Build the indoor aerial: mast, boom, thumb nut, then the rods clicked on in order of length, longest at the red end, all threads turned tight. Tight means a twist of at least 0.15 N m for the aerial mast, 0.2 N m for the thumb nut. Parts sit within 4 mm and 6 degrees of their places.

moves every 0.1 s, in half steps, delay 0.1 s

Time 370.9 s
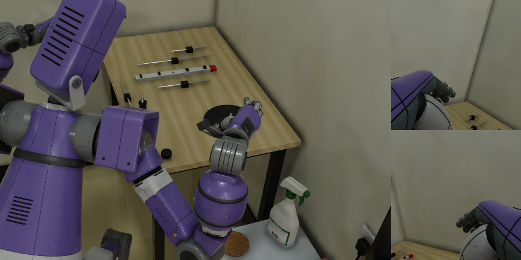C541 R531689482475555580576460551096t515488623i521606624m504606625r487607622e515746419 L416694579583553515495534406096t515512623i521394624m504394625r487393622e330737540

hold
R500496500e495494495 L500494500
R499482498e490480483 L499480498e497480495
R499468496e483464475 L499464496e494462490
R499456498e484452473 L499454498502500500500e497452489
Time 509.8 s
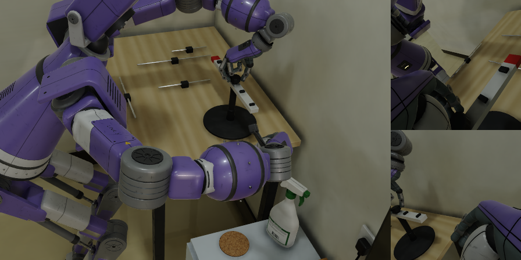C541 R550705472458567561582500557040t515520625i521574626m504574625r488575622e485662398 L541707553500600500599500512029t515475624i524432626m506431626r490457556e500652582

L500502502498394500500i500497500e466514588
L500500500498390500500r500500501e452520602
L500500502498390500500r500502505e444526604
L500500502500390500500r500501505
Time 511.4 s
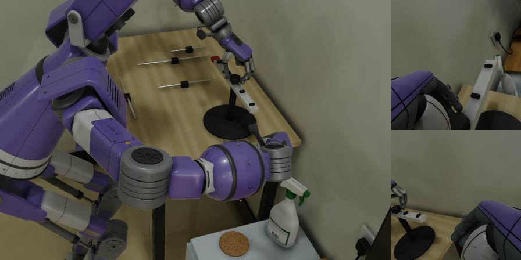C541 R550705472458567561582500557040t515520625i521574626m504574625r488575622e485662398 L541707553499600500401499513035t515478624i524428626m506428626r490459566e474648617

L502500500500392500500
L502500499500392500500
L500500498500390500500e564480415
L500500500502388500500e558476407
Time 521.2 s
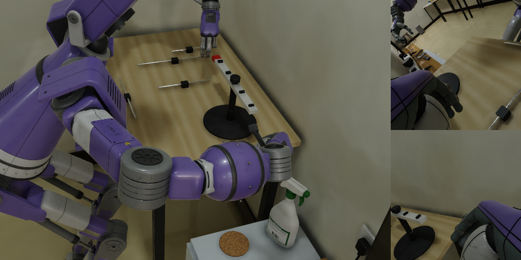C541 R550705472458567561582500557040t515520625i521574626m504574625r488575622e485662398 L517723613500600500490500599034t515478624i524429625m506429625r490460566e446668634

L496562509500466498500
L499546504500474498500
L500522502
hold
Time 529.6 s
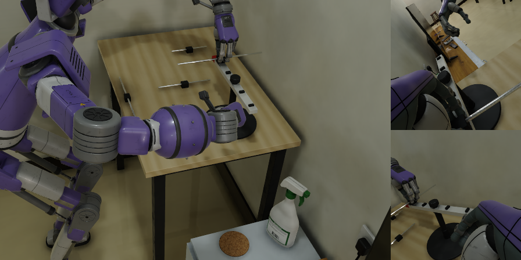C541 R523705501458567561583500556040t515520625i521574626m504574625r488575622e458662427 L531708582499600500467500595015t515470624i524440625m506440625r490458556e460656638

L500510500t503472489i497514495m499513494r499499500
L500514500t505459478i496521490m499520489
L500520500t506455475i496523489m499521488
L500526502i496524489m499522488
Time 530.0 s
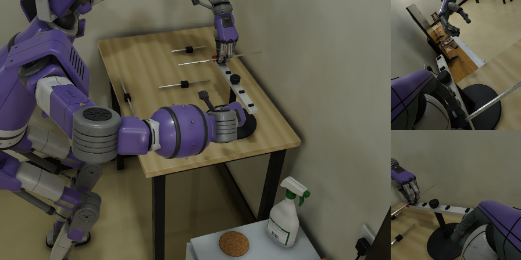C541 R523705501458567561583500556040t515520625i521574626m504574625r488575622e458662427 L531708582499600500467500595013t515469624i523441625m505441624r489457556e460657638

L500530502
L501532502
L500532502
hold
L500532502
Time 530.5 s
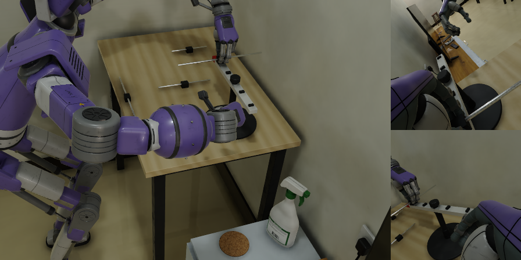C541 R523705501458567561583500556040t515520625i521574626m504574625r488575622e458662427 L531708582500600499467501594013t516469624i523441625m508441624r489457556e460658638

hold
L500530502
L500522502
L498514501
L498506501e500494498
L498498501e501488496
L498496501e500494498
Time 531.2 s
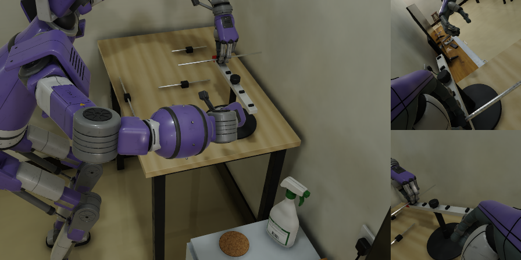C541 R523705501458567561583500556040t515520625i521574626m504574625r488575622e458662427 L531708582499600500467500594013t516469624i523441625m508441624r489457556e460657638

L498494501
hold
hold
Lt504465484i498519492m497517491
Lt501487496i499507498m499506497
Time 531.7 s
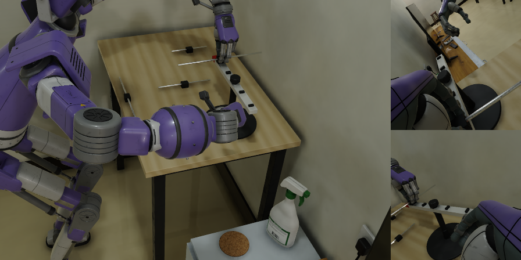C541 R524705501458567561583500556040t515520625i521574626m504574625r488575622e458662427 L531708582499600500467500595014t516469624i523441625m508441625r489457556e460656638

Lt500501500i499500500m501500500
Lt500501500i499499500m501499500
Lt500501500i499498500m501499500
Lt500502499i500498499m500498499
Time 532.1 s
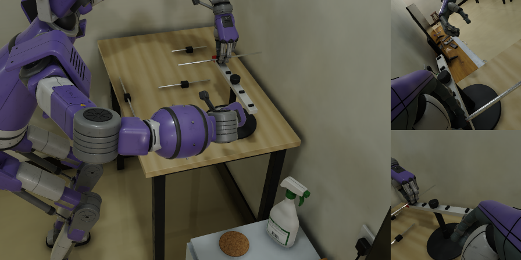C541 R523705501458567561583500556040t515520625i521574626m504574625r488575622e458662427 L531707582499600500467499595018t516471624i523438626m508438625r489457556e460656638

Lt500505499i500495499m500495499r500501501
L500500500t500506500i500491499m499491499r500501505
Li501493500m498493500r501503507
Lm498496501r501502507
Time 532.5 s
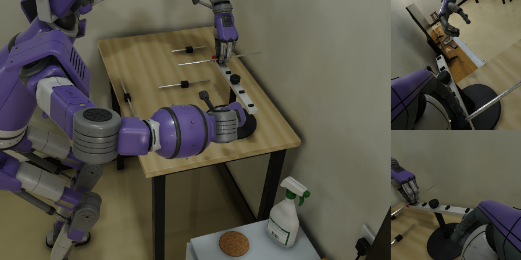C541 R523705501458567561583500556040t515520625i521574626m504574625r488575622e458662427 L530707583499600500467499595030t516476624i523431625m508431624r489458559e460656638

Lt499500501i501500501
Lr500500503
L500496500
L500472500
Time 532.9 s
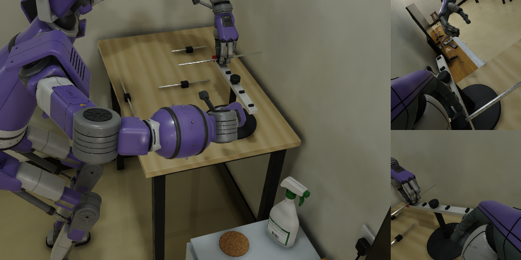C541 R523705501458567561583500556040t515520625i521574626m504574625r488575622e458662427 L530707583499600500467499595033t515477625i524430626m506429625r490460565e460656638

L496448499500502500500
L476448498500514498500
L453462497501528494500e482482514
L437480497502534492500e471490526
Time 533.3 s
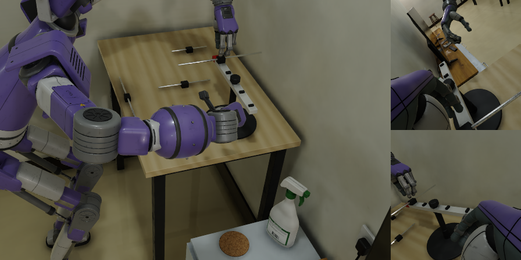C541 R523705501458567561583500556040t515520625i521574626m504574625r488575622e458662427 L527698582500600501474499597032t515477625i524430626m506429625r490460566e457652639

L429496497502536492500e468500531
L427508496499536494500e470512532
L425512496499536496500e468512531
L427516496499534496500e471514528
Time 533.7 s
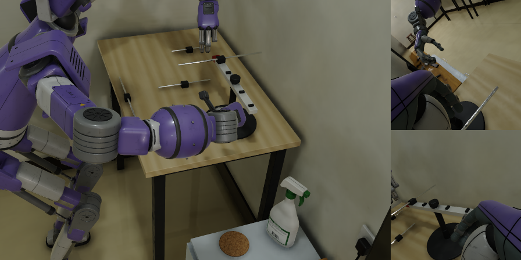C541 R523705501458567561583500556040t515520625i521574626m504574625r488575622e458662427 L512697582507600501501499600032t515477625i524430626m506429625r490460566e450653646

L429518497499534494500e471514526
L428522499498536493500e471514524
L430522499497536495500
L431524497497536495500
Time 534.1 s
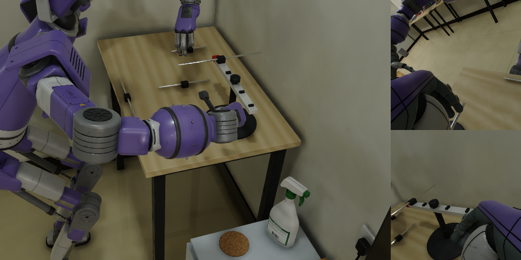C541 R523705501458567561583500556040t515520625i521574626m504574625r488575622e458662427 L496701581512599497527500596032t515477625i524430626m506429625r490460566e444657652

L431526497497534495500
L431528497497534495500
L433530498497536495500e475514517
L433532498495536495500e476514515
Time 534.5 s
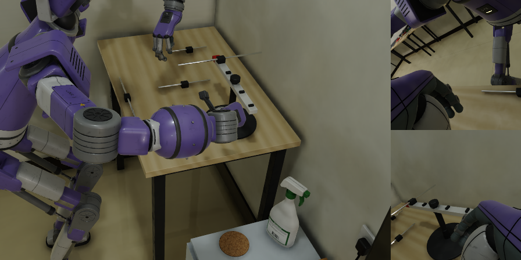C541 R523705501458567561583500556040t515520625i521574626m504574625r488575622e458662427 L481707580515599492551500586032t515477625i524430626m506429625r490460566e438661656

L435534498495536495500e478516513
L436538499495534495500
L438540499495534497500
L441542498495536497500
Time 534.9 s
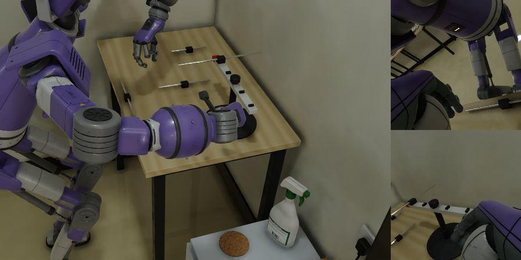C541 R523705501458567561583500556040t515520625i521574626m504574625r488575622e458662427 L469714580516598485569500572032t515477625i524430626m506429625r490460566e434664658

L445546499495536497500
L449552500495536497500
L457554500495534497500e502518500
L469556499494532499500e511518497
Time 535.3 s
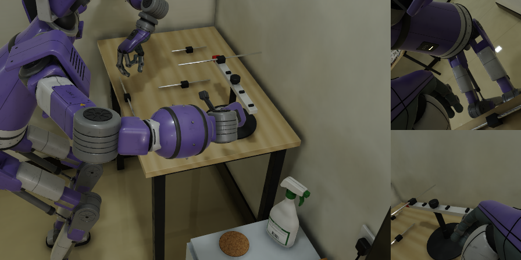C541 R523705501458567561583500556040t515520625i521574626m504574625r488575622e458662427 L457724579514596477586500551032t515477625i524430626m506429625r490460566e432669659

L482554500494528499500e516520494
L492532500496516499500e509510498
L498512501
L500500500
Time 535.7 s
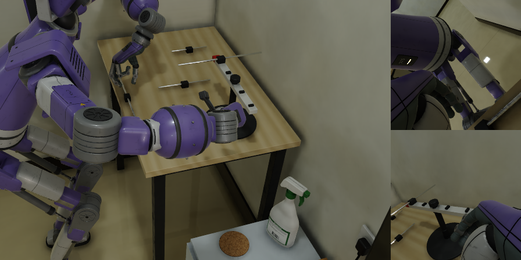C541 R523705501458567561583500556040t515520625i521574626m504574625r488575622e458662427 L452734579510595470594500533032t515477625i524430626m506429625r490460566e434673659

hold
L500502500
L500518500
L500536502
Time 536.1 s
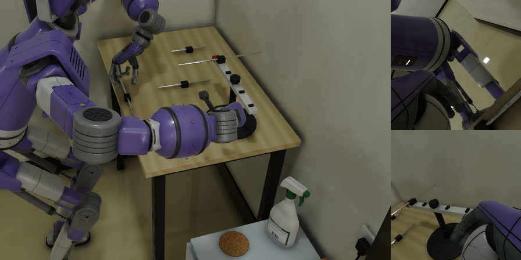C541 R523705501458567561583500556040t515520625i521574626m504574625r488575622e458662427 L452736579510595470594500533032t515477625i524430626m506429625r490460566e435673658

L500546502502500500500
L500550500
L500544500
L500532500
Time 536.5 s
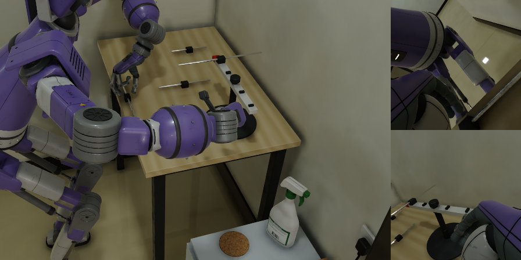C541 R523705501458567561583500556040t515520625i521574626m504574625r488575622e458662427 L452746579510595471594500533032t515477625i524430626m506429625r490460566e436677658

L500516500
hold
hold
Lt500496500i500504500m500503500
L500500500t500494500i500506500m500505500
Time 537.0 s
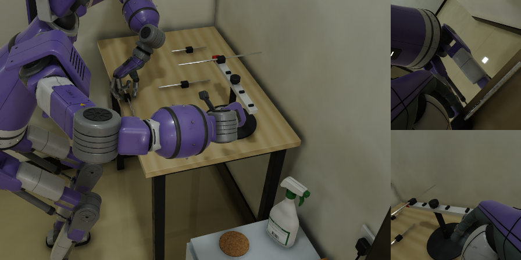C541 R523705501458567561583500556040t515520625i521574626m504574625r488575622e458662427 L452748579510595471594500533032t515477625i524430626m506429625r490460566e437678657

Lt500494500i500507500m500505500
Lt500495500i500507500m500505500
Lt500495500i500507500m500505500
Lt500497500m500505500
